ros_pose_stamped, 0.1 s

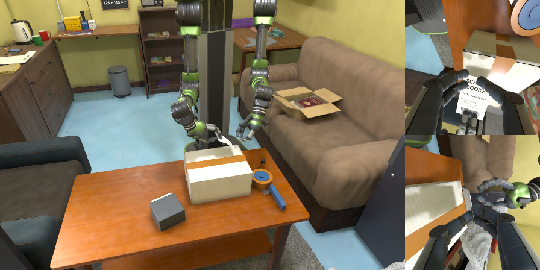R 495 -263 259, 20 86 -48, 9 47 88, 0, tips 0 -5 145, 12 7 147, -12 8 146. L 510 -143 229, -25 -42 -87, 96 -21 -18, 14, tips 0 16 145, 12 -15 146, -12 -14 146. Base. Camera 1362 -711 956, -75 32 -58, 40 92 -2
right_pose: {position: {x: 0.4954, y: -0.2632, z: 0.2585}, orientation: {x: 0.089, y: 0.854, z: 0.508, w: 0.063}}
right_gripper: {position: 0.0000}
right_thumb: {thumb_x: 0.0000, thumb_y: -0.0053, thumb_z: 0.1449}
right_index: {index_x: 0.0115, index_y: 0.0068, index_z: 0.1468}
right_middle: {middle_x: -0.0115, middle_y: 0.0079, middle_z: 0.1461}
left_pose: {position: {x: 0.5102, y: -0.1427, z: 0.2293}, orientation: {x: 0.738, y: 0.625, z: -0.241, w: 0.083}}
left_gripper: {position: 0.0137}
left_thumb: {thumb_x: 0.0000, thumb_y: 0.0162, thumb_z: 0.1452}
left_index: {index_x: 0.0115, index_y: -0.0148, index_z: 0.1463}
left_middle: {middle_x: -0.0115, middle_y: -0.0144, middle_z: 0.1463}
base: {forward: 0.0000, left: 0.0000, turn_left: 0.000}

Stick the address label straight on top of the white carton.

right_pose: {position: {x: 0.4956, y: -0.2624, z: 0.2551}, orientation: {x: 0.090, y: 0.855, z: 0.507, w: 0.062}}
right_thumb: {thumb_x: 0.0000, thumb_y: 0.0038, thumb_z: 0.1408}
right_index: {index_x: 0.0115, index_y: -0.0031, index_z: 0.1424}
right_middle: {middle_x: -0.0115, middle_y: -0.0010, middle_z: 0.1421}
left_pose: {position: {x: 0.5101, y: -0.1425, z: 0.2294}, orientation: {x: 0.738, y: 0.625, z: -0.241, w: 0.082}}
left_gripper: {position: 0.0142}
left_thumb: {thumb_x: 0.0000, thumb_y: 0.0165, thumb_z: 0.1453}
left_index: {index_x: 0.0115, index_y: -0.0150, index_z: 0.1461}
left_middle: {middle_x: -0.0115, middle_y: -0.0148, middle_z: 0.1461}
base: {forward: 0.0000, left: -0.0001, turn_left: 0.000}
